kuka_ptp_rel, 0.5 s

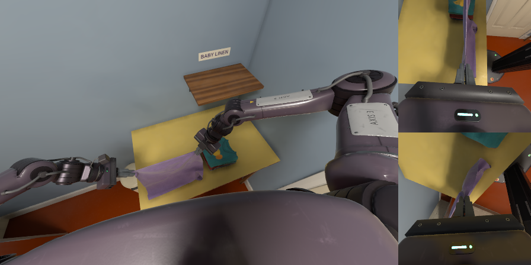R joints 89 45 -117 112 -40 3 -155, 398 -56 253, -3 47 -88, -79 -56 -27, 2. L joints 9 88 -42 117 -40 16 33, 350 251 251, 10 -61 -79, -99 -16 0, 2. Torso joints 943. Base. Camera 125 -11 841, 54 -10 -83, -18 -98 0

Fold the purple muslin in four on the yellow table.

R: PTP_REL {A1 -0.80, A2 -1.35, A3 0.02, A4 -2.59, A5 0.51, A6 0.77, A7 -0.82}
R: GRIP(0.0)
L: PTP_REL {A1 1.09, A2 -3.11, A3 0.56, A4 -2.68, A5 -2.85, A6 -0.49, A7 -1.45}
L: GRIP(0.1)
